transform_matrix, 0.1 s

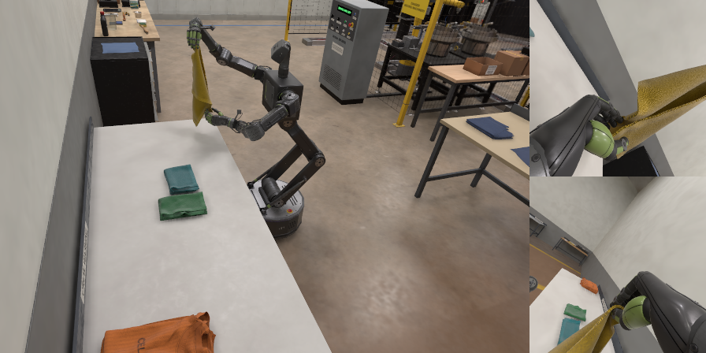R 542 -68 1392, 14 66 -74, 16 72 68, 0, tips 13 38 123, 19 48 125, 2 46 125, -13 47 122, -27 49 110. L 477 -28 1014, 38 -89 24, -92 -39 0, 26, tips 15 -26 124, 21 -68 126, 4 -68 125, -12 -68 121, -28 -70 110. Base. Camera 870 2022 2001, -30 -76 -58, -95 31 8
right matrix: -0.977 0.159 0.142 0.542 0.214 0.719 0.661 -0.068 0.003 0.676 -0.737 1.392; gripper: 0.000; thumb: 0.013 0.038 0.123; index: 0.019 0.048 0.125; middle: 0.002 0.046 0.125; ring: -0.013 0.047 0.122; little: -0.027 0.049 0.110
left matrix: -0.090 -0.922 0.377 0.477 0.222 -0.388 -0.895 -0.028 0.971 0.003 0.239 1.014; gripper: 0.026; thumb: 0.015 -0.026 0.124; index: 0.021 -0.068 0.126; middle: 0.004 -0.068 0.125; ring: -0.012 -0.068 0.121; little: -0.028 -0.070 0.110
base: 0.000 0.000 0.000

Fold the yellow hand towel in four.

right matrix: -0.977 0.159 0.142 0.542 0.213 0.720 0.660 -0.068 0.003 0.676 -0.737 1.392; thumb: 0.018 0.059 0.115; index: 0.020 0.034 0.119; middle: 0.005 0.041 0.122
left matrix: -0.089 -0.922 0.377 0.476 0.222 -0.388 -0.895 -0.029 0.971 0.004 0.239 1.015; gripper: 0.024; thumb: 0.015 -0.028 0.124; index: 0.021 -0.065 0.125; middle: 0.004 -0.066 0.125; ring: -0.012 -0.066 0.121; little: -0.028 -0.068 0.110
